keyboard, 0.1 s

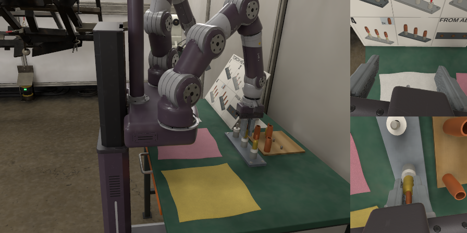R 304 517 1015, -1 100 0, 98 1 19, 17. L 165 338 1394, 46 88 10, 5 9 -99, 94. Base. Camera 1414, 2 41 91, 100 -4 0

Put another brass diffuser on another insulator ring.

R> f1 x5
